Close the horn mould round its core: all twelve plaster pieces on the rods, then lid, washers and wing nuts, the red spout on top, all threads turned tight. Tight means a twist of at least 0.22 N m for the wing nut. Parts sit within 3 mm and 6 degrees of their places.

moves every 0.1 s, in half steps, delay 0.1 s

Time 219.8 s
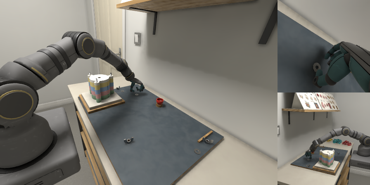C526 R499596441500600500599500517021t513516591i514562591m506536563e445516369

hold
R501504498
R501510498
R501518498
R501522498
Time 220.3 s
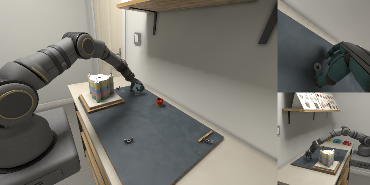C526 R499597441500600500599500517021t513516591i514563591m506536563e444517369

R501522498
R501518498
R501512498
R501506498
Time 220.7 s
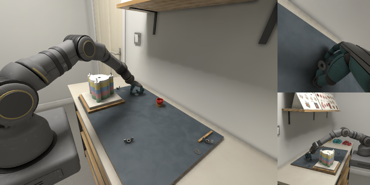C526 R499601441500600500599500517021t513516591i514563591m506536563e445519370

hold
hold
Rt501505500i500496501
hold
Ri501495501
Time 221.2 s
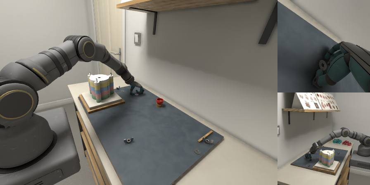C526 R499601441500600500599500517020t513517591i514562591m506536563e444519370

Ri501495500
Rt500501500i500495500
Rt500501500i500495500
Rt500502500i500495500
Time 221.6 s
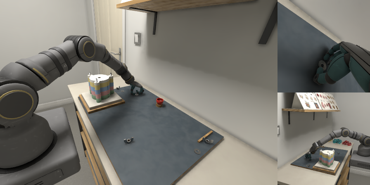C526 R500601441500600500599499517014t514521591i514558592m506536563e444519370

Rt501503500i501495500
Rt501503500i501495500
Rt500503500i500495500
Rt500500499i500498499m500500499
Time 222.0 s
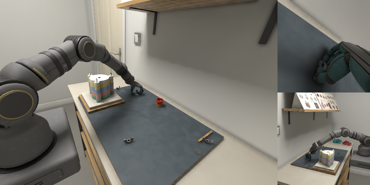C526 R500601441500600500599500517010t515523591i515555592m506536563e444519370

Rt500503498i501496498m500500498
Rt500505497i501494497m500500497
Rm500500497
R500502500500494500500t500506498i501493498m500500497
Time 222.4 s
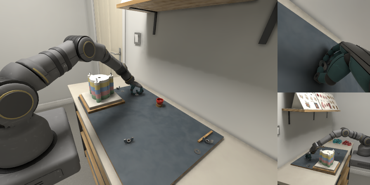C526 R499601441500600500599500517010t514523590i515554591m506536561e444519370

R501502498500480500500m500500497
R499502497500470500500
R499502497499464502500m500500497
R498500499499470502500
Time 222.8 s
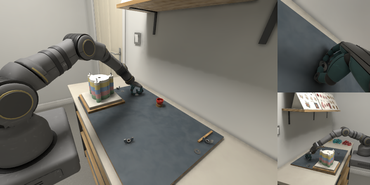C526 R500601441501600500597499526009t514523591i515554591m506536557e445517369

R501498498
R500494500500492500500m500500498
R501486498
R501480498
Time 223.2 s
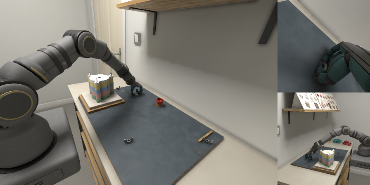C526 R499601441500600500592500539009t514523591i515553592m506536555e446515367

R497476497500502500500m500501499
R491462495500508500500
R481442493500512500500
R470416489500520500500e480452480
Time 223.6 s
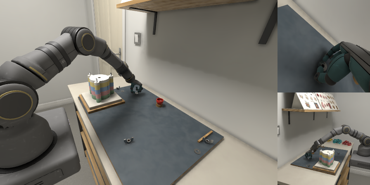C526 R499598441500600500592500539010t514523591i515553592m506537553e446512366

R456396486499526502500
R447382482499532502500
R438380478500534500500
R426386476500534500500
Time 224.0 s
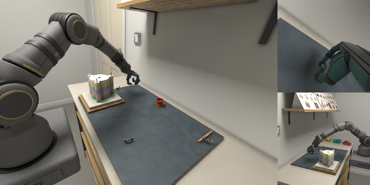C526 R491579438500600500597500523010t514523591i515553592m506537553e441502362

R413398471498534499500
R405420468497532501500
R401446467497528501500
R409472470497522501500
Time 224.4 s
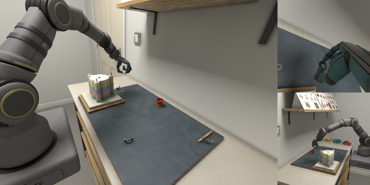C526 R476560434501600501600499502010t514523591i515553592m506537553e431493356

R425490473497516501500
R447502482
R472508489500506500500
R489506494500502500500
